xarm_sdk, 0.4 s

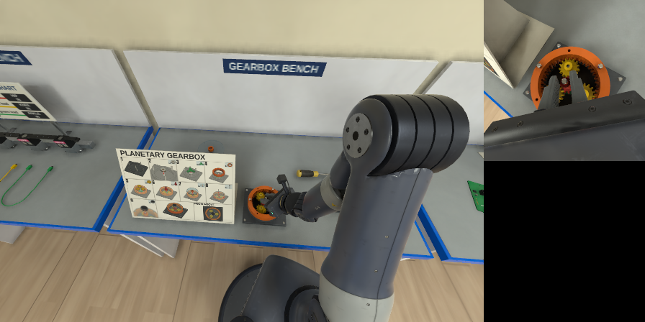R 333 268 82, 20 61 -76, 95 -31 1, 20. Base. Camera 6 191 751, 53 30 -80, 49 -87 0
arm.set_servo_cartesian([333.2, 267.8, 81.9, 179.5, -40.3, 72.5])
arm.set_gripper_position(157)
base.move(0.0, 0.0, 0.0)

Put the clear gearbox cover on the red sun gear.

arm.set_servo_cartesian([356.1, 311.9, 120.5, 180.0, -42.6, 79.1])
arm.set_gripper_position(373)
base.move(0.0, 0.1, 0.0)
